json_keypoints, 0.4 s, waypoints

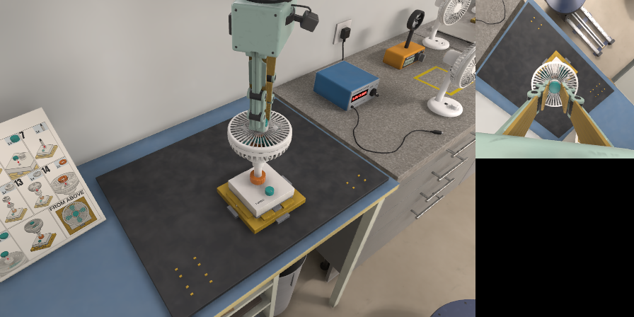R 492 -681 268, 0 -2 -100, 81 58 -1, 30. Camera 850 -235 689, -40 -60 -69, -82 57 -2
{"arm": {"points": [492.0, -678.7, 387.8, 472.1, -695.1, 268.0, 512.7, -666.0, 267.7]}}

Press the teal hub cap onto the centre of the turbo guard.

{"arm": {"points": [492.6, -679.6, 389.9, 475.8, -692.6, 270.1, 509.0, -668.8, 269.8]}}
